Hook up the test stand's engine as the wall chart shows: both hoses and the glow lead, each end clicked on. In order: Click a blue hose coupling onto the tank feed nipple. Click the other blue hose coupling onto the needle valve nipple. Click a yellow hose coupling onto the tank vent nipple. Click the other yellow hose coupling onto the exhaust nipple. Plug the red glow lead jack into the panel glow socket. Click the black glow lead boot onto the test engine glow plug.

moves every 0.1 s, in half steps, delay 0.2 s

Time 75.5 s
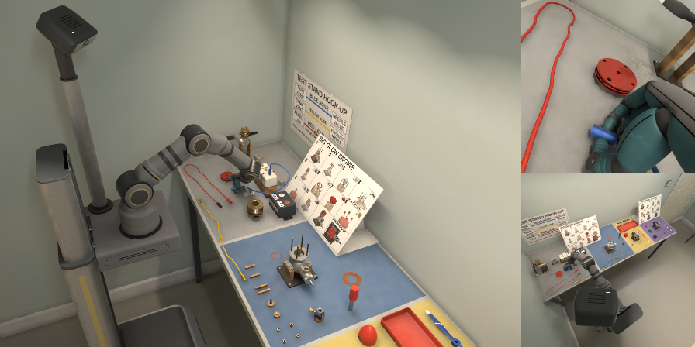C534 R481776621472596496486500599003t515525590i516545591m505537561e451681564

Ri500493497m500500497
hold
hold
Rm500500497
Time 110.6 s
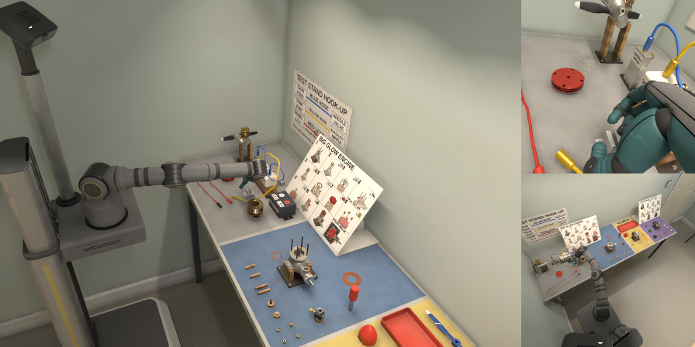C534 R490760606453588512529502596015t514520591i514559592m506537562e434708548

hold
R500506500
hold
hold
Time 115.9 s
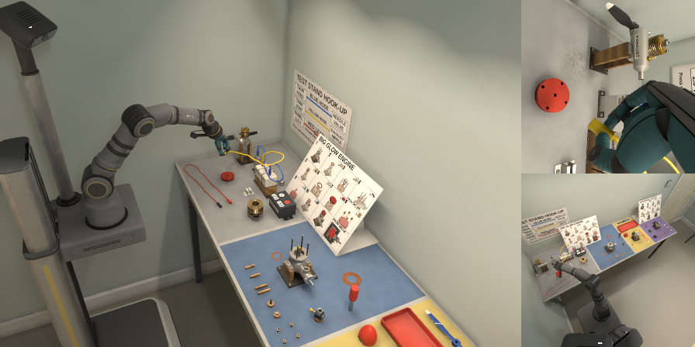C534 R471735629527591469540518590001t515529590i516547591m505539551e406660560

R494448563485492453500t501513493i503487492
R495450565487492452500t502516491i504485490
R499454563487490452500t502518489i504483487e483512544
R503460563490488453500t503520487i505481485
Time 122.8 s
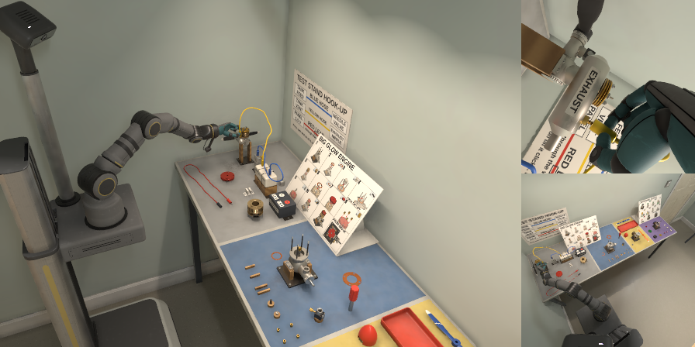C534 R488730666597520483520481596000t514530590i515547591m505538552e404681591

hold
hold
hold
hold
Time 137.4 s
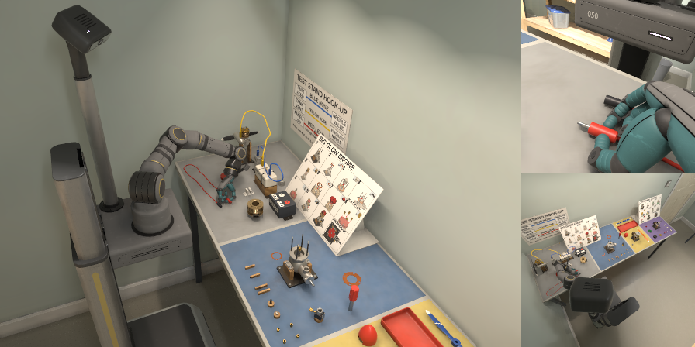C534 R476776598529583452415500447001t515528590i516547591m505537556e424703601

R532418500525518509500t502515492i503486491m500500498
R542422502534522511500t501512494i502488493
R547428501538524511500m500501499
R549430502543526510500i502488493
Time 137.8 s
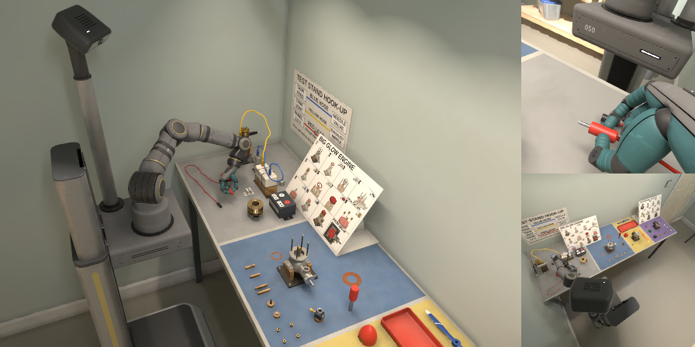C534 R479763599524588459412502453001t515529590i516547592m505537553e426694599

R549434498543528508500
R549438498543528508500
R549446493542528506500
R549452489541530504500
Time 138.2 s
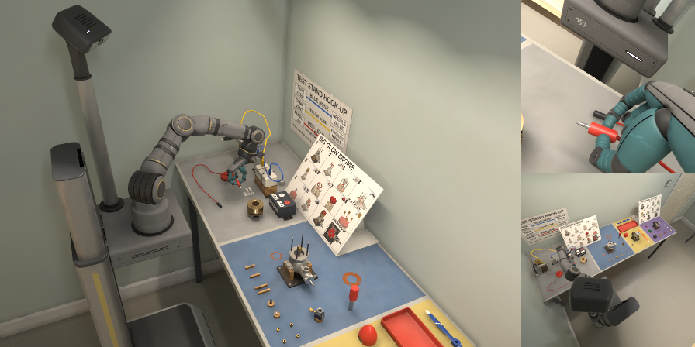C534 R487752600514597478406507467001t514528590i516547592m505537553e434685593

R548462484541530504500
R547470482541532504500
R546478479540532502500
R546482476539534501500
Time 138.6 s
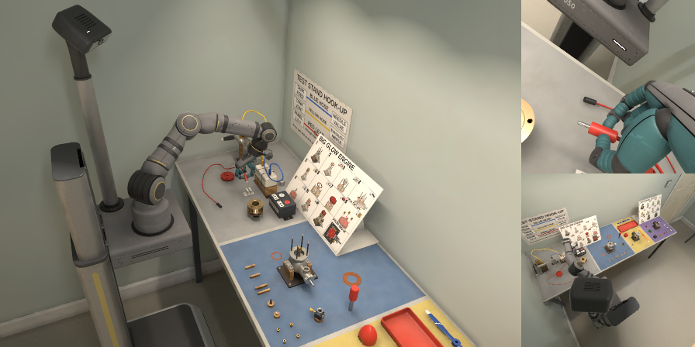C534 R494745599510600500401509486001t514529590i516547592m505537553e441680586

R545486474539534501500
R544488473538534499500
R544488473539532496500
R544488473540532494500
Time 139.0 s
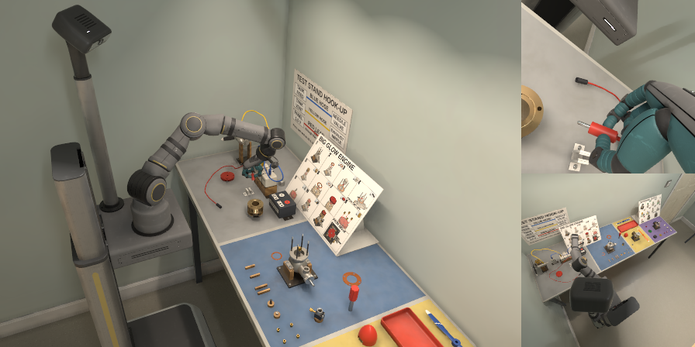C534 R502742596510597520401509507001t514529590i516547592m505537553e447676579

R543488474539532492500
R543488474538534490500
R543490474537534488500
R544492475537534488500
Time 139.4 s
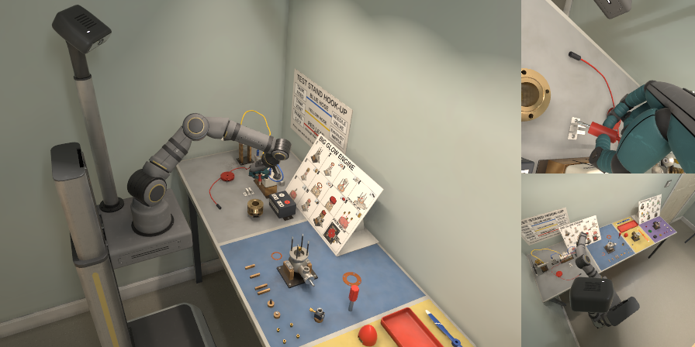C534 R509740593519590538404509527001t514529590i516547592m505537553e451673573

R544498475536532487500
R544504475535530485500
R544512473533530486500t503512494
R546518472533528486500
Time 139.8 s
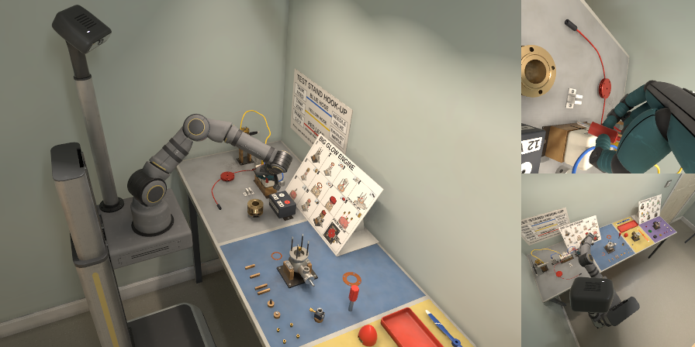C534 R517739589533579551412507546001t514529590i516547592m505537553e453671568

R546526472533526486500
R548530471533526486500
R546534472531524485500
R544534473529524486500
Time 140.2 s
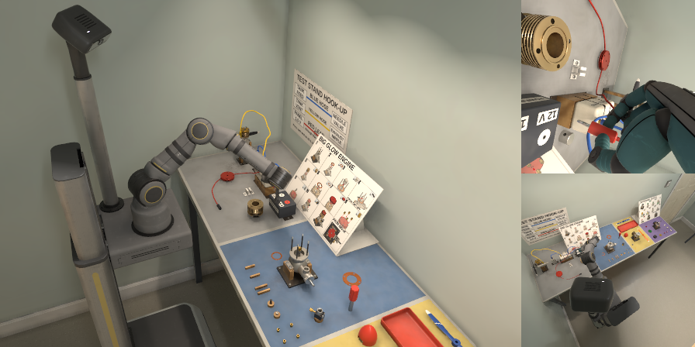C534 R525742585548566559420504560001t515528590i516547592m505537553e457672563

R537528477524520486500t502514492i502486491
R529522482519516489500t502512494i502488493
R517514490
R510506494
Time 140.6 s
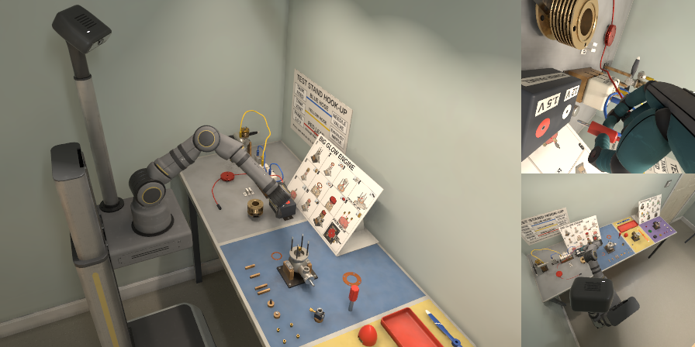C534 R532746581560552561429499570001t515528590i516547592m505537553e462676559

hold
hold
hold
hold
R511510512
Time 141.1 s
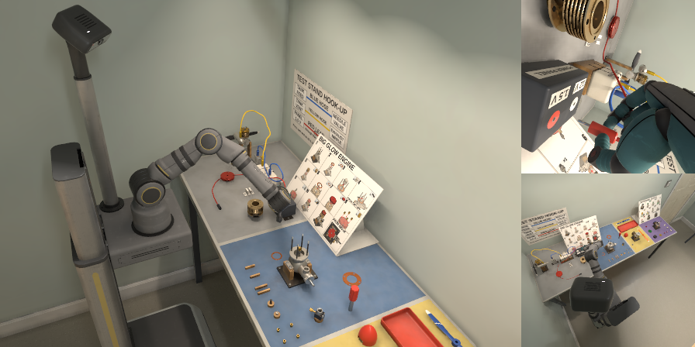C534 R534748580562549561431498572001t515528590i515547592m505537553e464678558

R523520524501500502500
R523528524
R516528516
R507520508
hold
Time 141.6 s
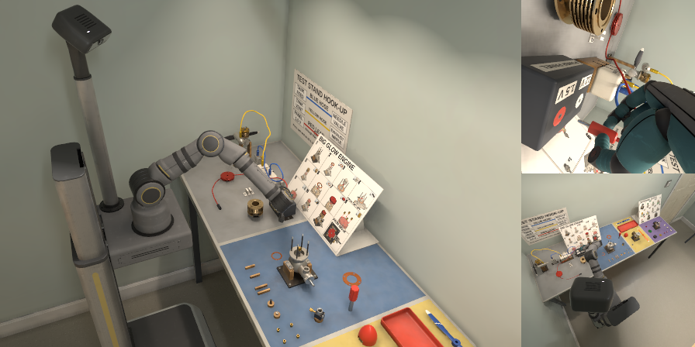C534 R536750583562549561431498572001t515528590i515547592m505537553e466681558

hold
hold
hold
hold
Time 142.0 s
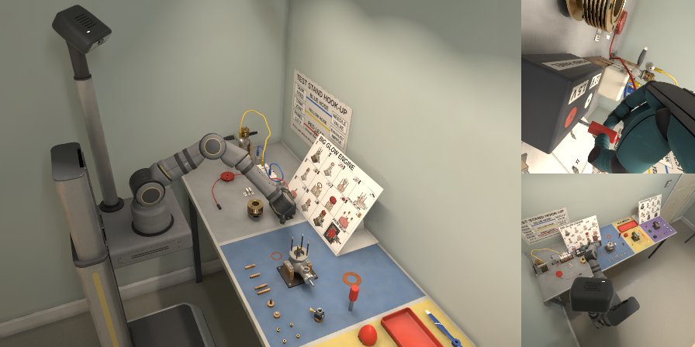C534 R537753584562549561431498572001t515528590i515547592m505537553e467683558

R501502497498500501500
R501504497497500502500
R501506497
R500508500496500500500
R500510500
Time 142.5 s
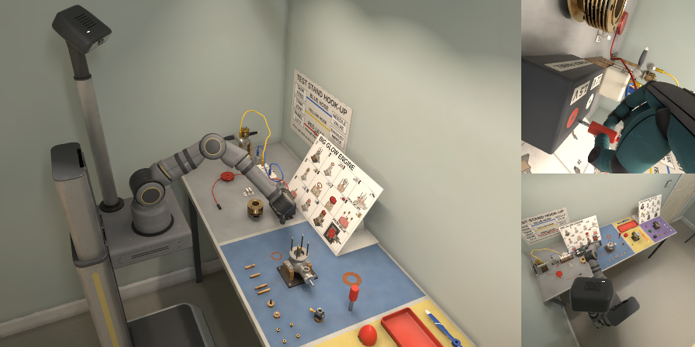C534 R537753584562550561431498572001t515528590i515547592m505537553e467683558

R500512500
R499512498
R499512498
R501514497501500502500
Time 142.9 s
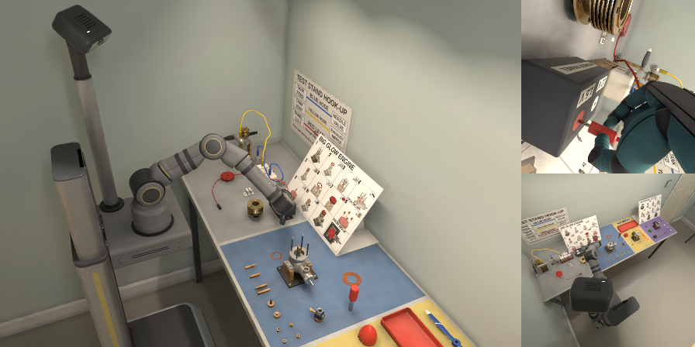C534 R537755584562551560431499572001t515528590i515547592m505537553e467684559

R502516499502500503500t502514493i503486491
R503516498506500506500t503517491i504484489
R503516498506500506500t503519489i504482487
R503518498506500506500t504521487i505480484
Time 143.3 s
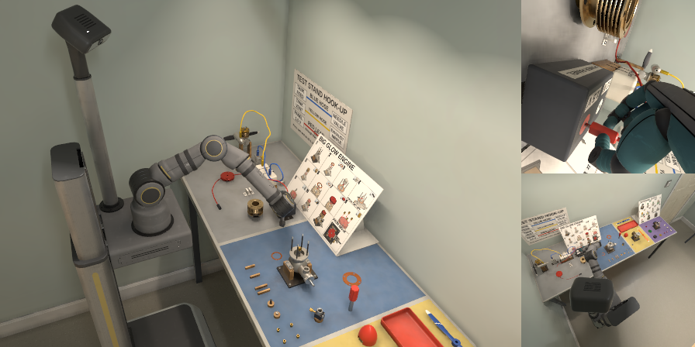C534 R537757584561551560431498572001t515528590i515547592m505537553e468685559

R503520498506500506500t504523485i505478482
R503522498506500506500t505524484i506478481
R503524498
R502518499
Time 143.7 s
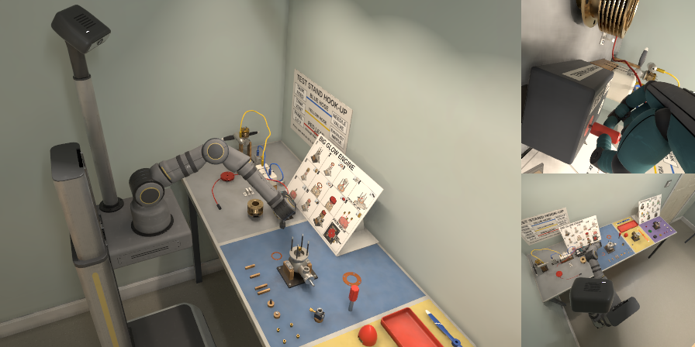C534 R537758584560550562431493572001t513529590i515547592m505537553e469687557

hold
hold
R502508499
R502502499
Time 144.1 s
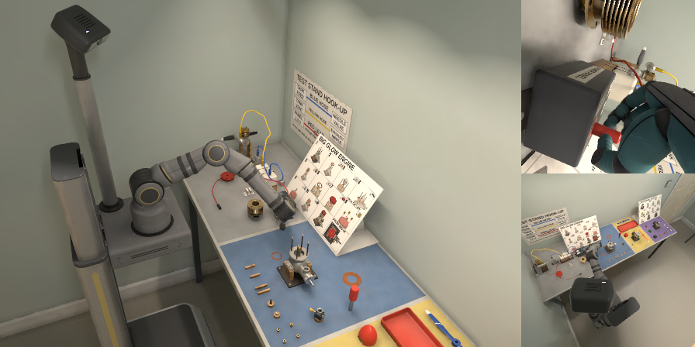C534 R537759584559550563431492572000t512530590i515547592m505537553e470689557

R502496499e498500505
R502492499t504518489i504482487
Rt501507497i501493497
Rt499500499i500501500
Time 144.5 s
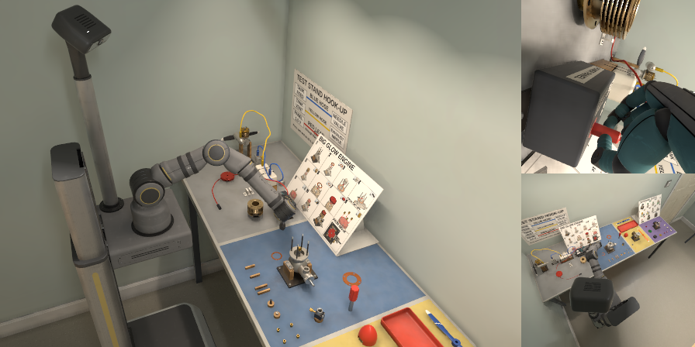C534 R537759584559551563431491572000t513529590i515547592m505537553e470689557

Rt499499499
Rt499498499i500502499
Rt500497500
Rt499494500i499506499m500500501
Rt500491502i498511499m500499505
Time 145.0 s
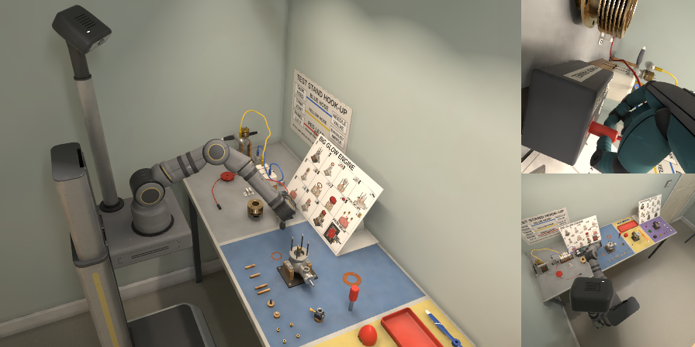C534 R537758584559551563431491572004t513527590i515550592m505537553e469688557

Rt501494501m500500505
Ri499505500m500500505
R498498497m500500505
R484490484
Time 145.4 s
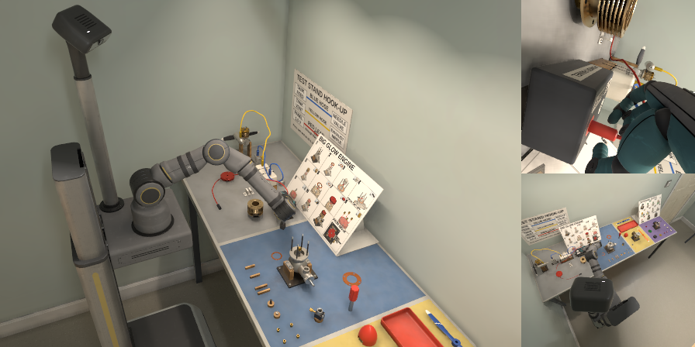C534 R537758584559550563431491572016t513520591i514560591m505537557e469688557

R465480467i500499500m500500503
R445468455496496505500m500500502
R434458452492488507500
R435456466484480512500
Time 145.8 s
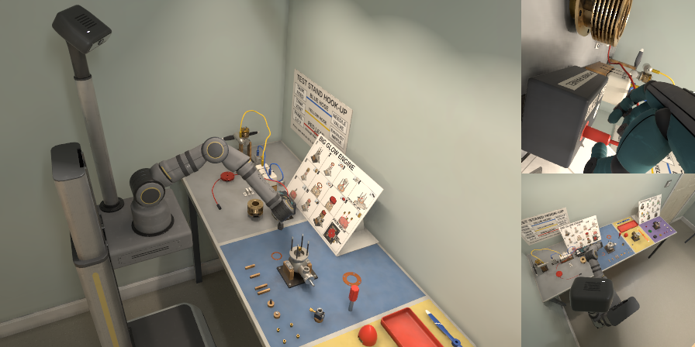C534 R534756581559551563431491572016t513520591i514559591m505537561e469686557

R439458482478472514500
R444460495472466516500
R447460500470464517500
R446460503468462516500
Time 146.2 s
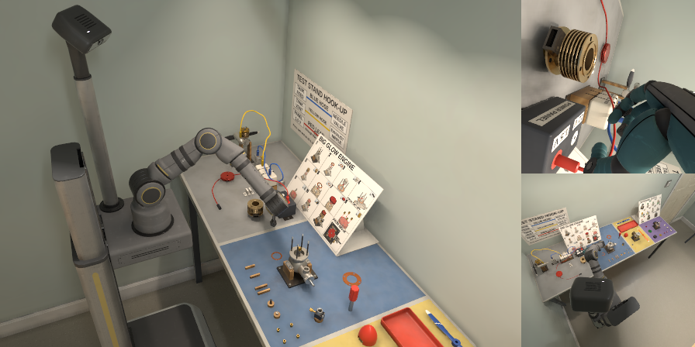C534 R523750575549559564424493565016t513519591i514559591m505537562e464678558

R447462504467462514500
R447464507466462512500e469470515
R448468509466464510500
R450472512466464510500
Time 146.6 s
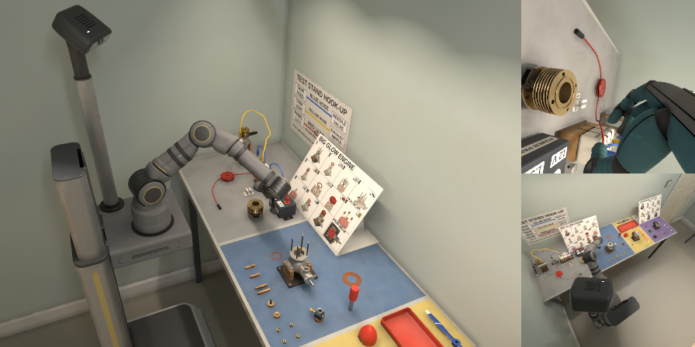C534 R514744576531574560413497548016t513519591i514559591m505537562e459673561

R449478515466464510500
R450486521464466509500
R449492524464466509500
R449498528464466506500
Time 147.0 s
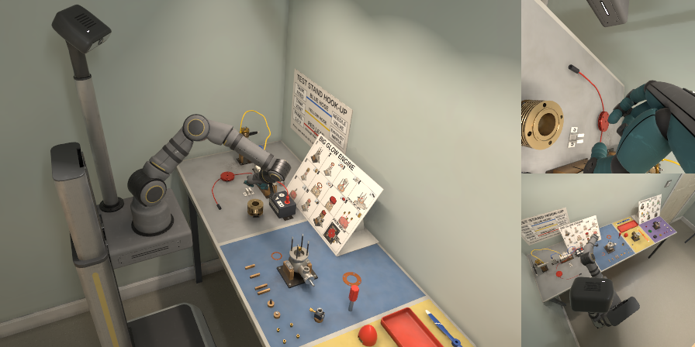C534 R505740578515585550405499530016t513519591i514559591m505537562e454669564

R449502531464466506500
R448506534464466504500
R449506536463466503500
R449508536463466500500
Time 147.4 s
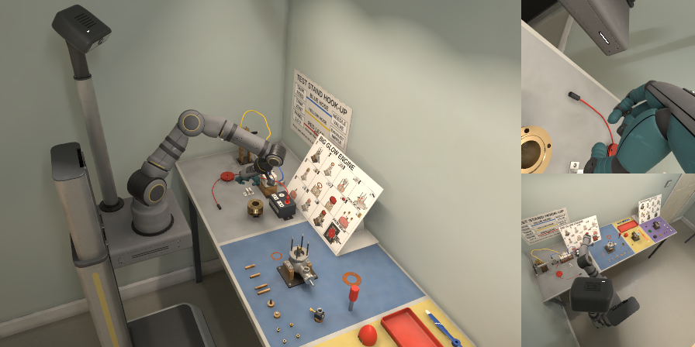C534 R496740582504594533401500511016t513519591i514559591m505537562e448668570

R448508534463468500500
R448508534464468497500
R446508535463468496500
R446512535462468494500e446516547
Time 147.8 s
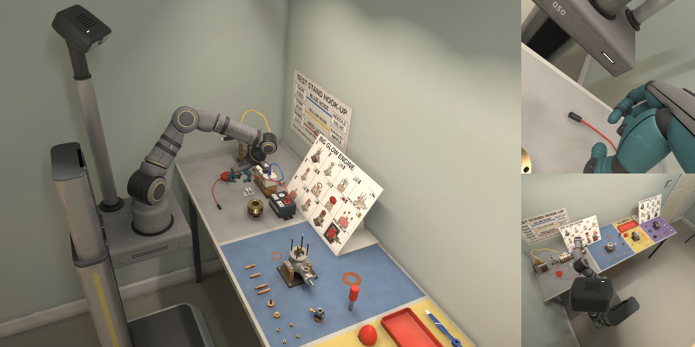C534 R487742587499599513400500493016t513519591i514559591m505537562e442668576

R448516534462470494500e444522548
R449524531461470492500
R449528531462472489500
R450536530461474488500
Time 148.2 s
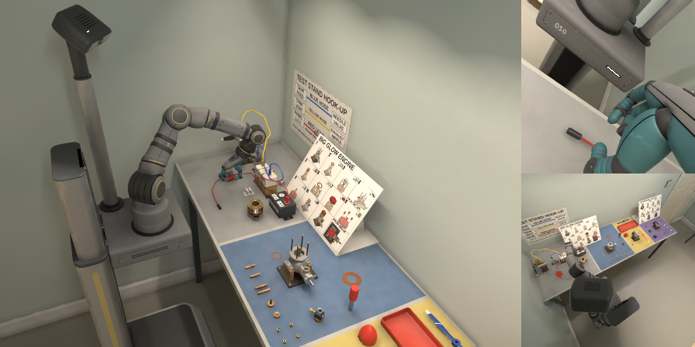C534 R478744592502600491403500475016t513519591i514559591m505537562e433670583

R452542529462476485500
R454552528461476483500
R457560526462478482500
R465574520471482484500
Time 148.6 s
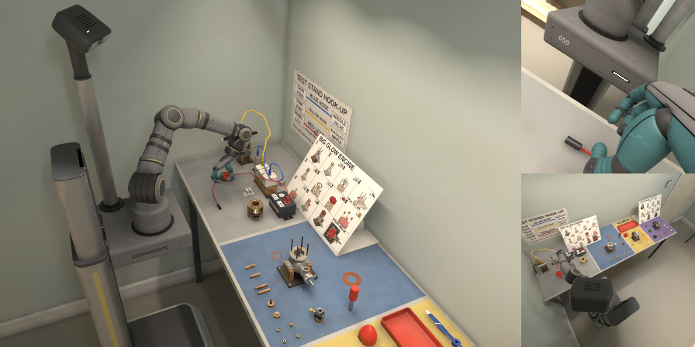C534 R470750597512595471408500461016t513519591i514559591m505537562e425675590

R475584512480488488500
R487580505
R494566501
R500542500
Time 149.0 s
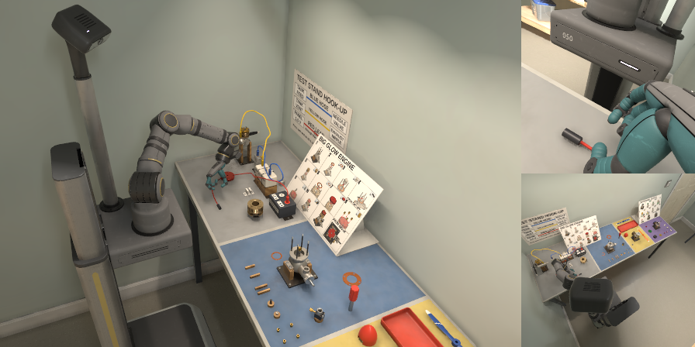C534 R465762600524587457412500452016t513519591i514559591m505537562e419684596

R500520500500500500500
R502506499
hold
hold
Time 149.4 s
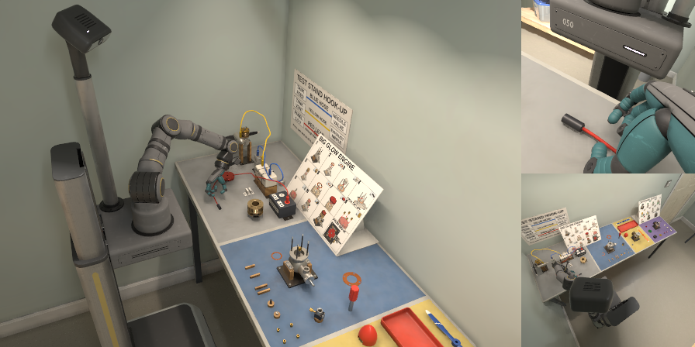C534 R465769600524587456413500451016t513519591i514559591m505537562e419689599

R503506480500504500500t500502500i500499500
R505516460500510500500t501504499i501496499m500500498
R508524445500512500500t500501500i500499500m499500500
R510526444500514500500t501503499i501497499m500500499
R507528455t500499500i499501501m500500501
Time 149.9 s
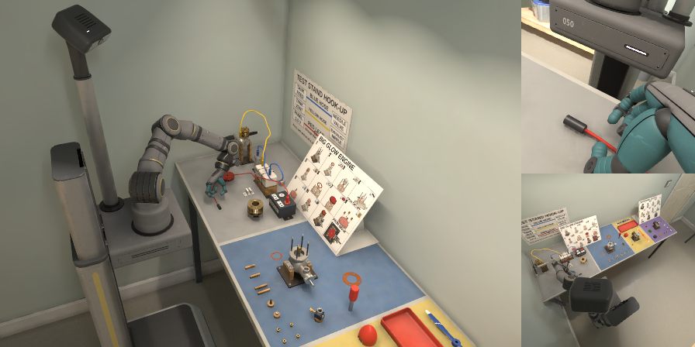C534 R465770598524586456412500453014t514521591i514558591m505537562e419689598

R506528469500506500500
R504526482
R502522492i500501500
hold
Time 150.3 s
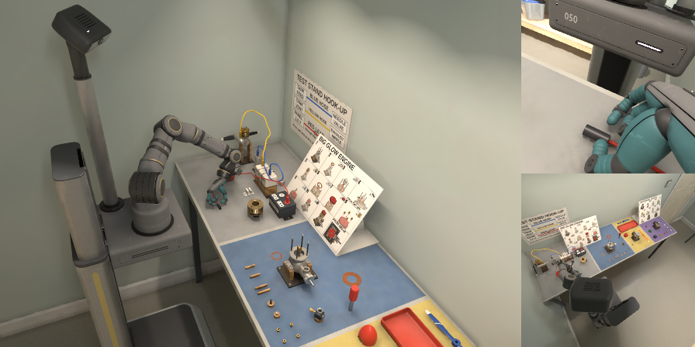C534 R466774590521586454409500459012t514522590i514557592m505537562e421690598

R502506499
hold
Rt500505500i500495500
hold
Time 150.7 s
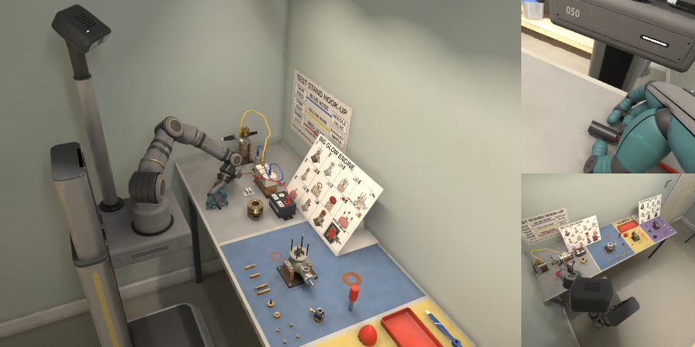C534 R466777589521586454409500459013t514521590i514558591m505537562e422691599

hold
Ri501496501
Ri500496501
Ri500496501
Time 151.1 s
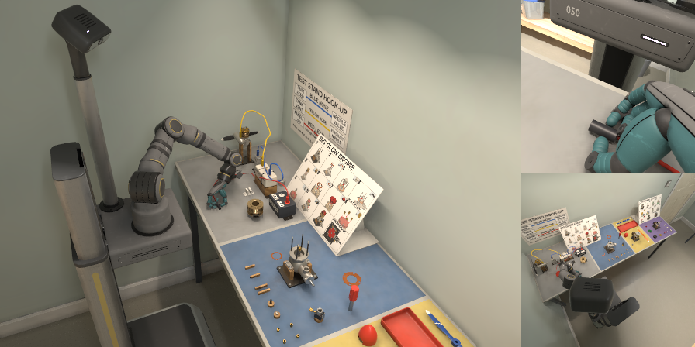C534 R466777589521586454409500459008t515525590i515553591m505537562e422691599

Rt499502501i500495501
Rt500503500
hold
Rt500501499i500499499
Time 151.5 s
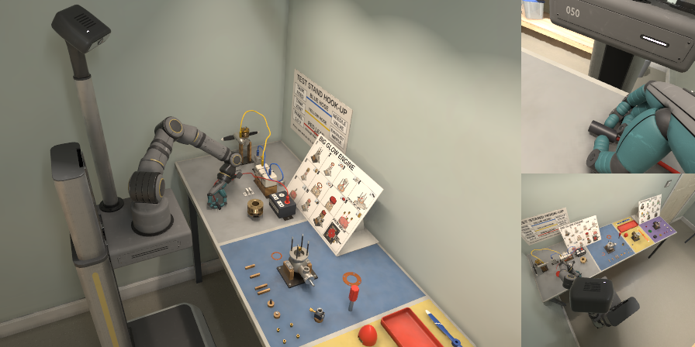C534 R466777589521586454409500459004t515526590i515549592m505537562e422691599

Rt500503498i501497497m500500498
Rt500505498i501495497m500500497
hold
R501502497i501494498m500500497
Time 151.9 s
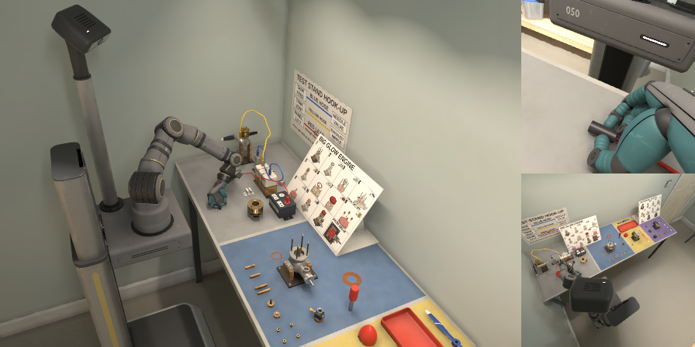C534 R466777589521586454409500459003t515527590i515548591m505537562e422691599

Rt500505498m500500497
hold
hold
R502480499t501512495i502490494m500500497
R502454499503502501500t502520489i504483488
